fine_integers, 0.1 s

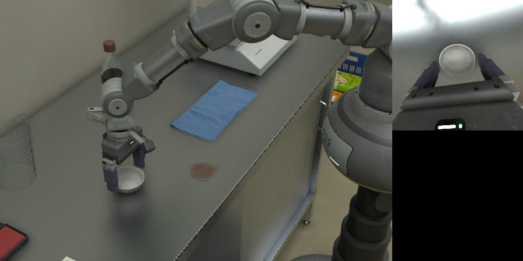R 673 -45 40, 0 0 -100, 71 71 0, 94. Camera 733 973 925, -18 -78 -60, -97 23 -1
67252,-4485,4000,12026,29017,-8,9400

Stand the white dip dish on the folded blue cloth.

67252,-4447,2321,12020,29001,4,9400
